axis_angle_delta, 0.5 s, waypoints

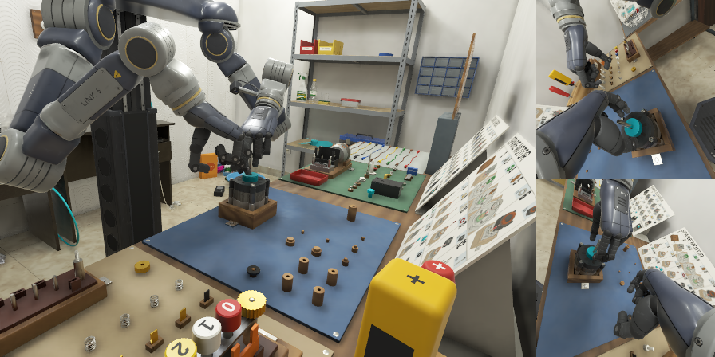R 407 -163 154, 0 0 -100, 58 81 0, 23, tips 16 21 106, 17 74 108, 6 44 74, -10 40 66, -21 39 60. L 368 -9 132, 0 0 -100, -20 98 1, 48, tips 15 -15 125, 24 -78 125, 7 -78 125, -10 -40 66, -21 -39 60. Base. Camera 764 -585 332, -49 82 -32, 85 53 6

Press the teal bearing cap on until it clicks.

right position: 0.0 0.0 0.0; gripper: 2.3; thumb: 0.0 0.0 0.0; index: 0.0 0.1 -0.1; middle: 0.0 0.0 0.0; ring: 0.0 0.0 0.0; little: 0.0 0.0 -0.1
left position: 0.0 0.0 -1.3; gripper: 4.8; thumb: 0.0 0.0 0.0; index: -0.1 0.0 0.0; middle: 0.0 0.0 0.0; ring: 0.0 0.0 0.0; little: 0.0 0.0 -0.1
base: 0.0 0.0 0.0
